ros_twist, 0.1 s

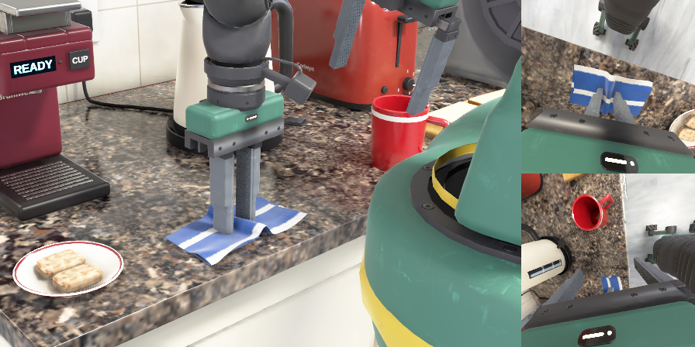R 491 -153 1070, 26 3 -97, -96 -12 -26, 110. L 532 29 924, 1 0 -100, -13 99 0, 25. Camera -108 515 1325, 71 -58 -39, -63 -78 2

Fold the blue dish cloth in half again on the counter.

right_twist: {linear: {x: 0.000, y: 0.000, z: 0.000}, angular: {x: 0.00, y: 0.00, z: 0.00}}
right_gripper: {position: 0.110}
left_twist: {linear: {x: 0.000, y: 0.000, z: 0.000}, angular: {x: 0.00, y: 0.00, z: 0.00}}
left_gripper: {position: 0.017}
